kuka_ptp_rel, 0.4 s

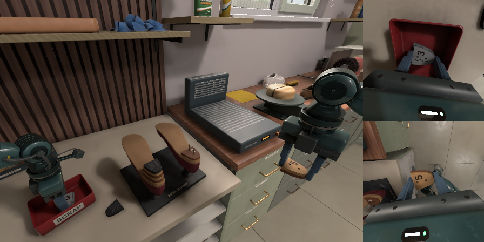R joints 92 62 -77 110 96 -104 -83, 416 -285 1011, -1 0 -100, -74 -67 1, 50. L joints 96 67 -113 100 -91 73 -18, 438 368 846, 0 0 -100, -78 -63 0, 53. Torso joints 363. Base. Head 0 30. Camera 120 0 1316, 87 0 -50, 0 -100 0

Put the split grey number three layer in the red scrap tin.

R: GRIP(44.3)
L: PTP_REL {A1 0.03, A2 0.03, A3 0.08, A4 0.02, A5 0.03, A6 0.12, A7 -0.01}
L: GRIP(67.6)
